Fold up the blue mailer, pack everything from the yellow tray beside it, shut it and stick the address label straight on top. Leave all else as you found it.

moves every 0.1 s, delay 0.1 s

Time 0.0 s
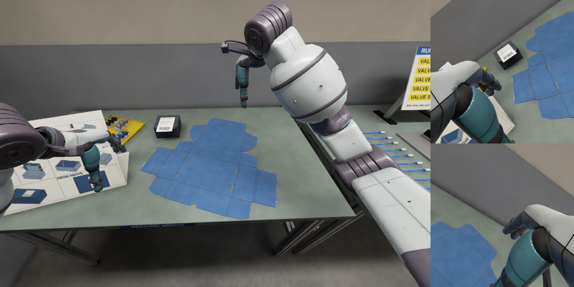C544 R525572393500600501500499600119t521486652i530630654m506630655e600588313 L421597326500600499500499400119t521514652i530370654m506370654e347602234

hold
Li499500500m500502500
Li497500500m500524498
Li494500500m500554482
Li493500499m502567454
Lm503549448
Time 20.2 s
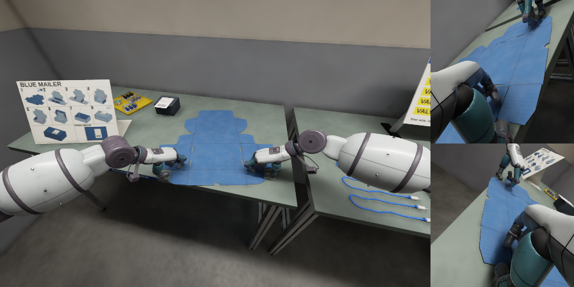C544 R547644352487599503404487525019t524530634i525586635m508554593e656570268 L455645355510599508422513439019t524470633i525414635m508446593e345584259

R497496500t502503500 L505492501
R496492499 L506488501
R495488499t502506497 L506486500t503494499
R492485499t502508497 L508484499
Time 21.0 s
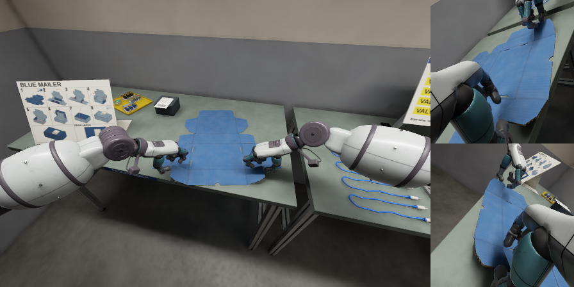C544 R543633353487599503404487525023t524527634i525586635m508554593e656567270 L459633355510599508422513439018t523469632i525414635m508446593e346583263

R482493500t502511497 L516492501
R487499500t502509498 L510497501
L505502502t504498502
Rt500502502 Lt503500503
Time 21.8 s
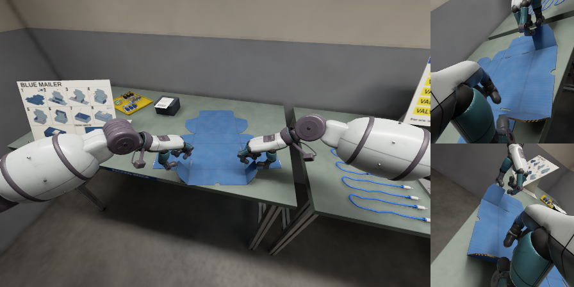C544 R538628352487599503404486525012t525537628i525586635m508554593e655566273 L464629355510599508422513439015t526466632i525414635m508446593e348584266

R498507501t499493507 Lt500503503
Rt499493507
Rt499494506 Lt501502503
Rt499495505
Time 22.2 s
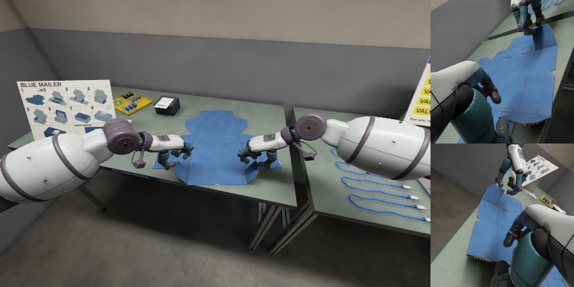C544 R538627353487599503404487525018t525532633i525586635m508554593e655566273 L464629355510599508422513439018t524469633i525414635m508446593e348584266

hold
Rt499498503
R502507501t499495502i499504500 L497503501t503504502i499497500
R511502502500501501500t500496501 L488498501t503506503i499496500
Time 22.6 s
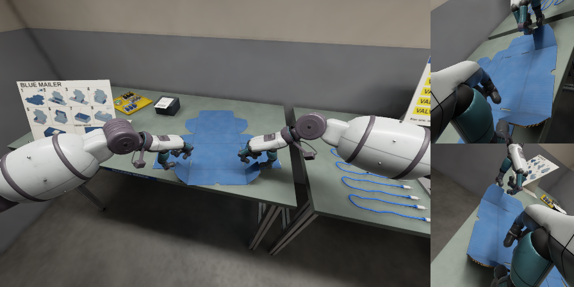C544 R539628352488599503404487525023t523527636i525586635m508554593e655565273 L464629355510599508422513439020t523470634i525414635m508446593e348584266

R521498510500504501500 L479495508t503506502
R528495520501508501500t501501498 L473494517t500501498i500498500
R531499529501512501500t501502497 L471499525500501500500t499499497
R532502535500513500500t501503497 L470502532500502500500t498498497
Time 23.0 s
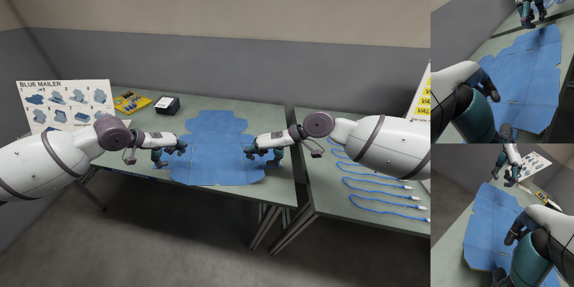C544 R547627357487599504406486530028t523524636i525590635m508554593e657564269 L456627358510599508422513439027t526476636i525410635m508446593e345580263

R531504537500514500500e501496500 L469504535500502499500
R531503537500514500500e500495501 L468504535e502497507
R531507534501512500500 L469509530501501500500e503499506
R530515528501509500500 L471517524
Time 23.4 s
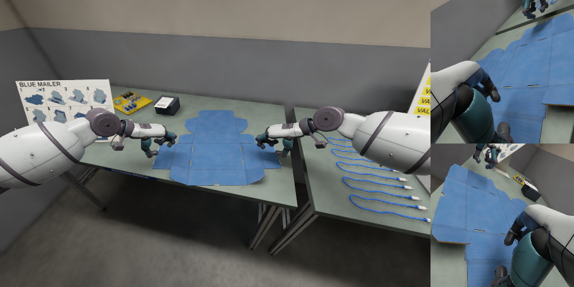C544 R561628372487599506414486549025t524526633i525590635m508554593e657563268 L443629372512599508421514441026t524474633i525410635m508446593e346579265

R526524520 L476524516
R518526513501502499500 L484525510
R509526506 L493524505
R503524501 L499523501
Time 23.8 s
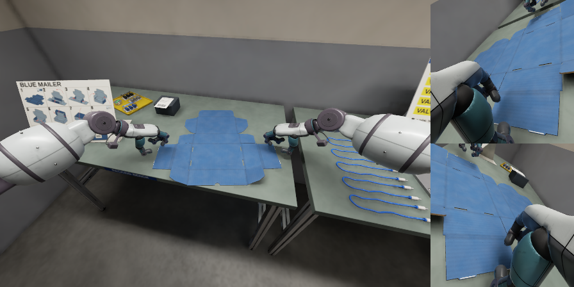C544 R572638382488599507419486556025t524526633i525590635m508554593e656568269 L432639381512599508420514442025t524474633i525410635m508446593e348583266

R499518499 L500517499
R499509500500500500500
L500501500
hold
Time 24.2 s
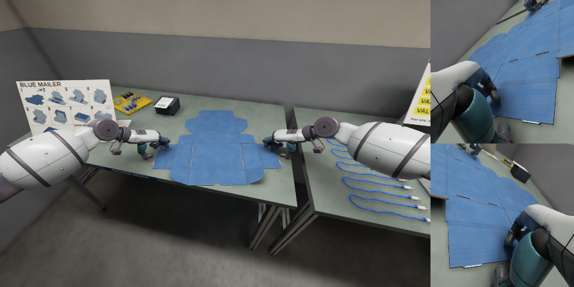C544 R572643382488599508419486556025t524526633i525590635m508554593e655570270 L432644381512599509420514442025t524474633i525410635m508446593e348585266

hold
R499501500 L501501500
R497501500 L503501500
R496501500 L504501500
R495501500t500499501 L504501501
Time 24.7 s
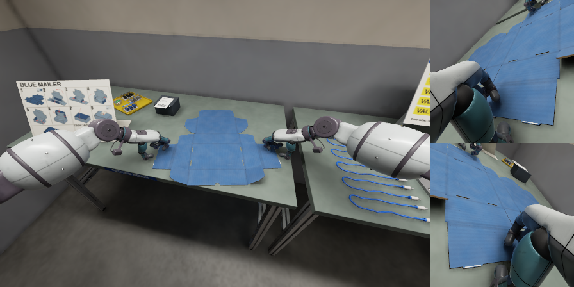C544 R571643382488599507419486556025t524526633i525590635m508554593e655570270 L433645381511599509420514442025t524474633i525410635m508446593e349585266

R495501500 L504502501
R496501500 L504502500
R496501500t500500501 L504502500
R495501500 L505502500
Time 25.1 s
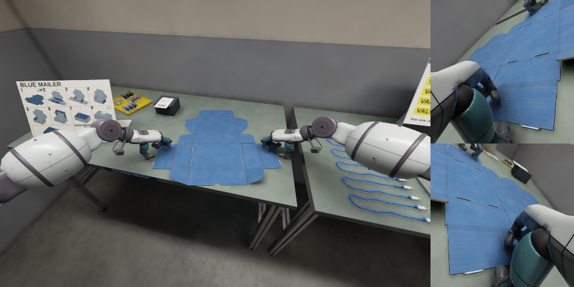C544 R570643383488599508419486556026t524526633i525590635m508554593e654570271 L434645381511599509420514441025t524474633i525410635m508446593e349586267

R495501500 L505501500
R501501501500500500500t501501500 L499501501
Lt502499500
Rt502501499
